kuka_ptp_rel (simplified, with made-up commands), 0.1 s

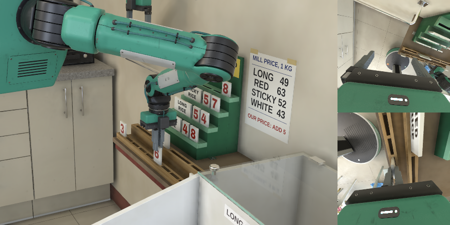R joints 78 46 -113 119 -114 67 -1, 436 -198 79, -1 0 -100, 99 -17 -1, 7. L joints 93 38 -79 90 -88 102 -127, 636 201 400, 0 0 -100, 0 -100 0, 110. Torso joints 751. Base. Camera -446 -1345 675, 60 74 -31, 78 -62 2

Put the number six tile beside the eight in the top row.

R: PTP_REL {A1 1.45, A2 0.58, A3 0.98, A4 1.15, A5 1.76, A6 1.40, A7 -0.32}
R: GRIP(6.1)
